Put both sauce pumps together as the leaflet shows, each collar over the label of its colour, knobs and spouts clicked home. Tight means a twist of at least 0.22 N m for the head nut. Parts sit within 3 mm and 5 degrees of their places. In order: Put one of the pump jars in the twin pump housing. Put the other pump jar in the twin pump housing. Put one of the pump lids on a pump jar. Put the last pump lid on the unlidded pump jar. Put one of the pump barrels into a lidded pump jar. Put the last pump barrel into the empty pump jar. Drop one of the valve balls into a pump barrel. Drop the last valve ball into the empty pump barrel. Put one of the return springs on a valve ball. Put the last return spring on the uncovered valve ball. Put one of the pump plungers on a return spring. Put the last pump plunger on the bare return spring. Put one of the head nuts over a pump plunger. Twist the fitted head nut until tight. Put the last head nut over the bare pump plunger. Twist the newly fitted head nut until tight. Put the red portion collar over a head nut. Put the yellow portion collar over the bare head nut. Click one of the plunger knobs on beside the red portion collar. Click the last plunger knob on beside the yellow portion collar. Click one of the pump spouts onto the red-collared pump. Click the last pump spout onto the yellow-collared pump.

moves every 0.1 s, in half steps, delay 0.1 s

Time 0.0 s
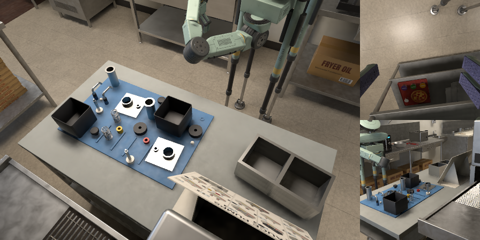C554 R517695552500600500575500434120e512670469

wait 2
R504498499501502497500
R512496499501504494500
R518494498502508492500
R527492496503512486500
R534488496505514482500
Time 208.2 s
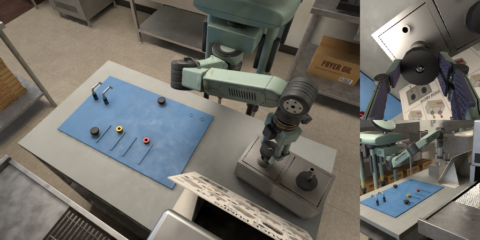C554 R564667342500600500532500405057e499637396

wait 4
R498502501
R498504501
R500506500
R502508499
hold
R500508500
hold
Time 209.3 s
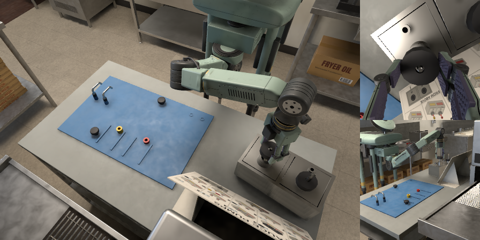C554 R564668342500600500532500405057e499637396

hold
R500502500
R500496500
hold
R500496500
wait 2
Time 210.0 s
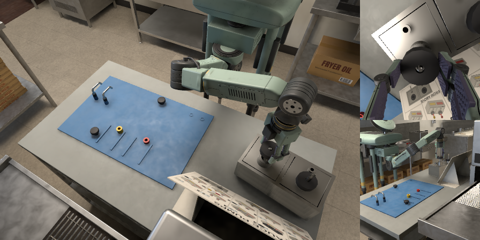C554 R564667342500600500532500405057e499637396

hold
R502500499
hold
R500502500
hold
R500504500
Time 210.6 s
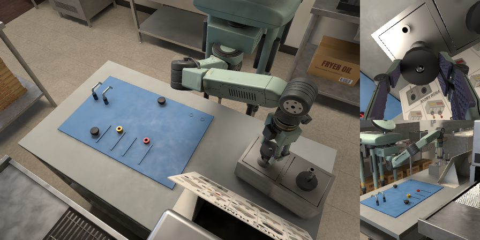C554 R564668342500600500532500405057e499637396

R500506500
R500508500503500501500
R500506500
R500504500500500500500
R500500500
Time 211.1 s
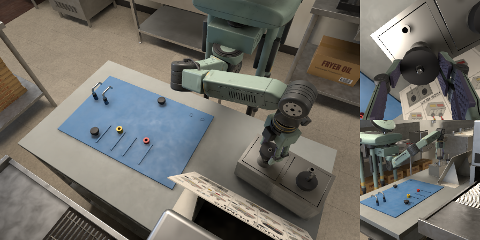C554 R564669342500600501532501405057e499637396

hold
hold
hold
R500516500
R500532500
R499538498
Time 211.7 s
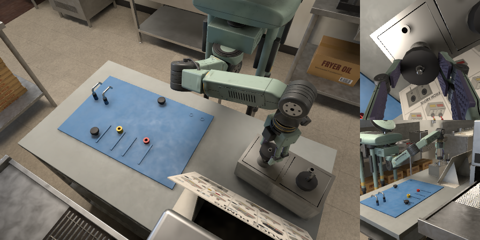C554 R564670342500600501532501405057e499638396

R499532498
R500528500
R500522500
R500512500
R500504500
